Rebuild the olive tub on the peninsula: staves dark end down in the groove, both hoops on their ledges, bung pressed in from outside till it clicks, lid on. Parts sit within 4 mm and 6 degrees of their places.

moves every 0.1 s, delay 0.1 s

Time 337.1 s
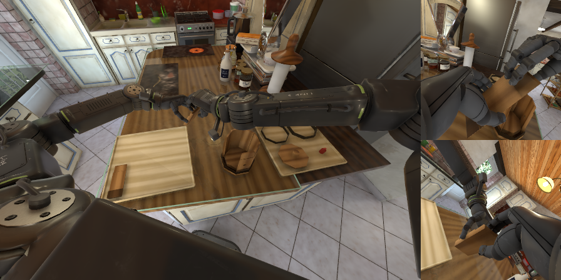C552 R487581342472585545431449551025t512520605i520557605m505558605r491534555l482533550e583535285 L482591349571551451435518426049t512492604i517431605m504430605r490429602l477434591e390567296 E518552

hold
Rt500506500i500495500m500495500
Rt500506500i500493500m500495500
Rt500506500i500493500m500495500 Lt502488499m500504499r499502500
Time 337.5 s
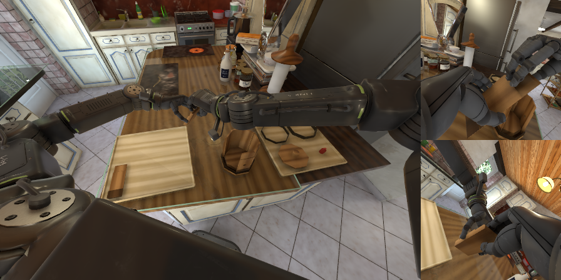C552 R487581342472585545431449551013t513527605i520553606m505553605r491534555l482533550e583535285 L482591349571551451435518426049t512492604i517431605m504430605r490429602l477434591e390567296 E518552

Rt500506500i500493500m500495500
Rt500506499i500492499m500495499
Rt500501499i499498499m500494500
Rt500506498i499496498m500499499
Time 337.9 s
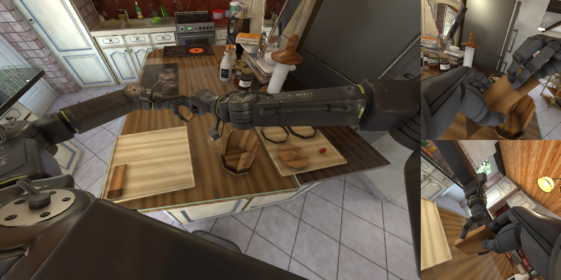C552 R487581342472585545431449551004t512530605i521546606m505547606r491534555l482533550e583535285 L482591349571551451435518426049t512492604i517431605m503431605r489430603l477434591e390567296 E518552

Rt501512496i498495498m500498498r500500499l501500499
Rt502517495i498493498m500497498r500500497l501500498
Rt502516495m500495498
Ri498492497m499494497l501500498 Lt500494500i500504500m500502500
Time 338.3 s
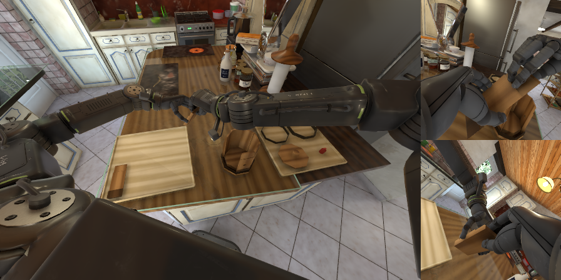C552 R487581342472585545431449551003t513531605i520547606m505548605r491534554l482533549e583535285 L482591349571551451435518426049t513492604i517431605m503431605r489430603l477434591e390567296 E518552

Ri498491497r500500498l501500498 Lt501500500i500499500m500501500r500501500
Rr500500498 Lt500501500m500499500r500499500l500499500
Rm500494497r500500498l500500498 Lt500501500i500498500m500498500r500498500l500498500
Lt500502500i500498500m500497500r500497500l500497500
Rr500500498l500500498 Lt500502500i500497500m500497500r500496500l500496500
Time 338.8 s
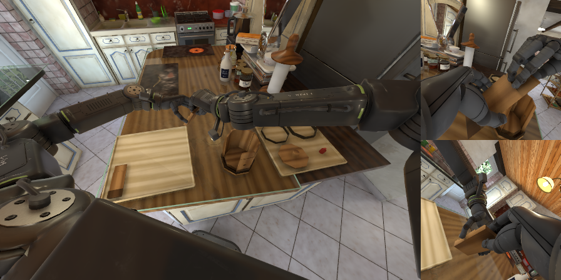C552 R487581342472585545431449551003t512531605i520546606m505547605r492534551l483533546e583535285 L482591349571551451435518426052t513494604i517429605m503430605r489429603l477433591e390567296 E518552

Lt500507500i500492500m500492500r500492500l500491500
R500499498 Ll500490499
Rr500501498l500501499 Lt500504500
Lm500498500l500496498
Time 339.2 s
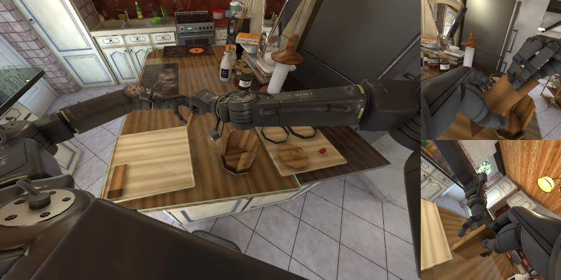C552 R487581342472585545431450551003t512531605i520546606m505548605r492534549l482533545e583535285 L482591349571551451435518426065t513500604i517422605m503422605r489421603l477423591e390567296 E518552

L496496502
L488490508
R500501495499500497500e493488500 L475490507502501502500
R497505490497500491500r500501499l500501499 L462497499506503506500
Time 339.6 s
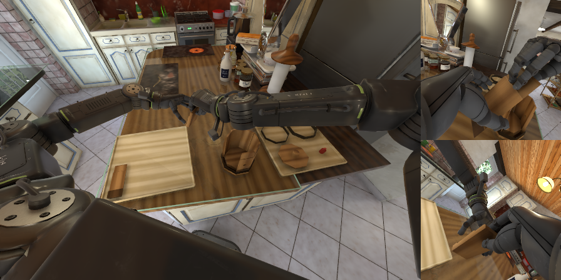C552 R486581342472585545431450551003t512531605i520546606m505548605r492535548l482534544e583535285 L480590350571551451435518426068t513501604i517421605m503421605r489420603l477422591e390567296 E518552

R495508484495500485500 L452507486510506510500
R494511479494500481500 L447516476513508513500
R495512477493500479500 L445522469514510515500
R498513477492500479500 L446525466515510516500
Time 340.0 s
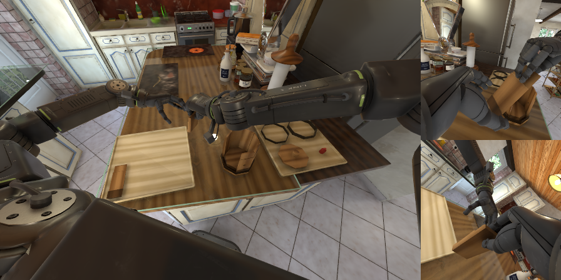C552 R485584338483590541424462553003t512532605i520546606m505548605r492536547l482535543e576524284 L466592348563561453430519431068t513501604i517421605m503420605r489420603l477422591e385562289 E518552

R500514478492500481500e459463490 L446527466515511516500
R502514478491499482500e466474492 L447527465515511515500
R504515478491498484500e475485495 L447528465515511515500
R505515478491497486500e483492498 L447529465515511515500
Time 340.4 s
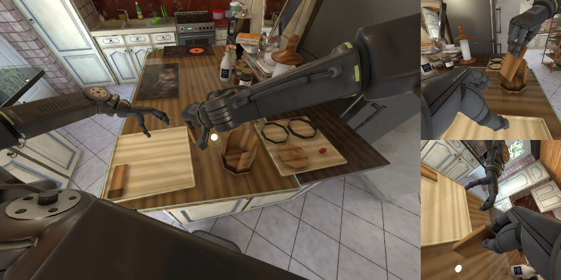C552 R485589331504594533418484555003t512532605i520546606m505548605r492536547l482535543e564511282 L447601338546578459420517442068t513501604i517421605m503420605r489420603l477422591e379552279 E518552

R508515479491496488500e492500501 L448530465515512515500e493476472
R512515482490496489500e501506504 L448532465516512514500
R516515485490495490500e510512506 L450534465516512513500
R520514489490494492500e517518508 L452536465516512513500
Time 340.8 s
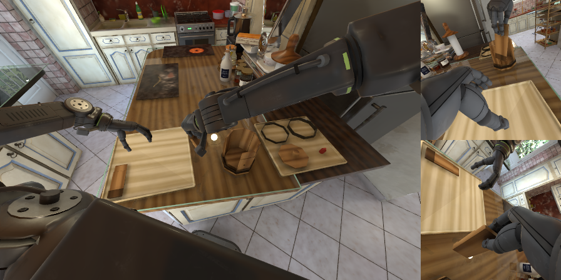C552 R488594324517596523415502553003t512532605i520546606m505548605r492536547l482535543e561510282 L429612328528591469411513455068t513501604i517421605m503420605r489420603l477422591e377543270 E518552

R522513494491493494500e524523508 L455537466516512513500
R524512497491492495500e526525508 L458537467517512513500
R525512500491492496500 L462536469516511512500
R526511503491491497500 L464536471516511511500
